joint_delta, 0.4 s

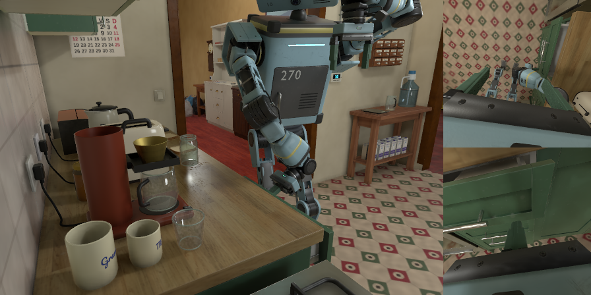R joints 69 9 -132 79 -128 107 -2, 303 -258 697, 15 -87 -47, -98 -19 4, 0. L joints 126 4 -91 82 -69 94 -102, 430 -46 1178, 0 0 -100, 0 -100 0, 110. Torso joints 491. Camera 1194 -714 1215, -91 29 -30, 31 95 -3

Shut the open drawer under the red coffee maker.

R507522491515492488500500
